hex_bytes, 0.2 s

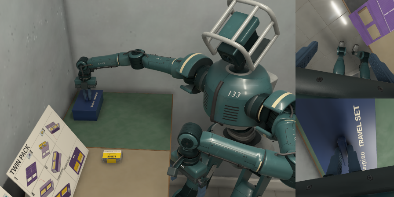R -352 977 1555, 0 100 0, 100 0 -6, 13. L 110 804 733, 0 100 0, -62 0 79, 110. Base. Camera 1061, -1 54 84, 100 2 0

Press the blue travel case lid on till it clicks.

80180285E800800800FFF800800800800800800000800800800
